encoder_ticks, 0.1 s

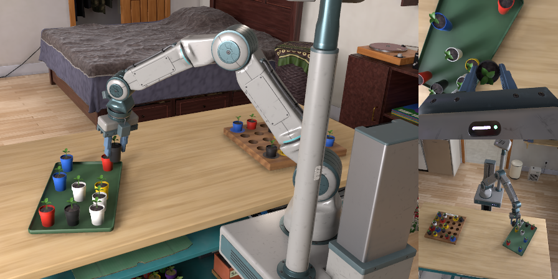R joints -45 32 -3 88 -7 47 33, 527 388 155, 24 6 -97, 22 -98 0, 40. Torso joints 503. Base. Camera -780 771 779, 81 -44 -40, -46 -89 3
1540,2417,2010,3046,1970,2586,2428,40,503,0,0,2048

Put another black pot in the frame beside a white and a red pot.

1581,2373,1992,3119,1977,2556,2422,30,503,0,0,2048
